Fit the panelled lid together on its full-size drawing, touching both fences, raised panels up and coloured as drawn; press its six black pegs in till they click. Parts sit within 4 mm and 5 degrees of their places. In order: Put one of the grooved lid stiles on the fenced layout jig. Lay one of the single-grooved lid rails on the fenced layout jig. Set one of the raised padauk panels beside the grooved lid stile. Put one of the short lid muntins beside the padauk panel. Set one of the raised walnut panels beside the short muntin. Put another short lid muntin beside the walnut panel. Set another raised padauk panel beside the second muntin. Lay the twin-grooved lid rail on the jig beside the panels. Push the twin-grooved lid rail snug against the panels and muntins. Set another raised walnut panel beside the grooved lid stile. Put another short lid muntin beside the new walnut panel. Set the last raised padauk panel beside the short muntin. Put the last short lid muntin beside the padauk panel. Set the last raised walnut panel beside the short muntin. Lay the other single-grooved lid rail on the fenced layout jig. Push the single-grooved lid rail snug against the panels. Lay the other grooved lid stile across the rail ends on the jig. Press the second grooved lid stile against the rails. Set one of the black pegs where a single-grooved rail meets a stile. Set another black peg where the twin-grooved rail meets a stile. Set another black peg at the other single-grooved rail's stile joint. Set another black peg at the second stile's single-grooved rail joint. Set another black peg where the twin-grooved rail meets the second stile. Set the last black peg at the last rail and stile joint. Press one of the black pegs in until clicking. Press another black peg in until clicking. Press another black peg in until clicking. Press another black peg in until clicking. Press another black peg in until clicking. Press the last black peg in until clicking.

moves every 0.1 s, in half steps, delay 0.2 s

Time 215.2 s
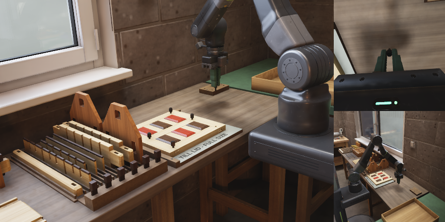C520 R537618630500600500571500571011e553486575

R488500390
R486500391
R488498388
R488498388
R488500390
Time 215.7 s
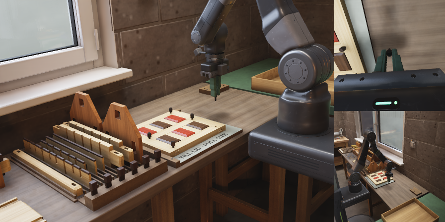C520 R533618600500600501571500571011e552479559

R488502390
R486502393
R489512408
R492520428
R496516460
